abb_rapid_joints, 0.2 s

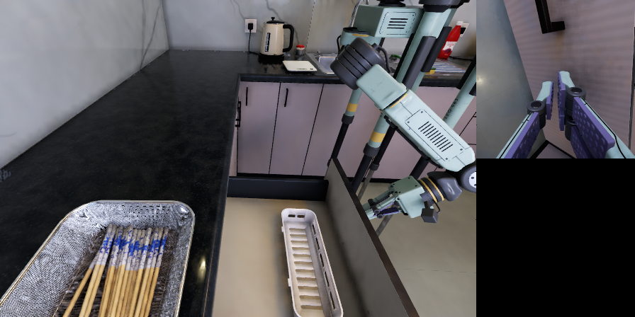R joints -63 104 -122 94 -100 102 75, 299 517 713, 76 0 -64, 63 -19 75, 5. Torso joints 571. Camera 628 927 1198, 3 -80 -60, -100 -5 1
MoveAbsJ [-63.3,103.7,-122.3,93.8,-99.7,102.3,74.8], vmax, fine, tool0;
g_MoveTo 5.2;
Set_torso [571.2];

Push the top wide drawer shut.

MoveAbsJ [-60.9,104.3,-122.8,94.8,-100.8,101.1,73.7], vmax, fine, tool0;
g_MoveTo 0.0;
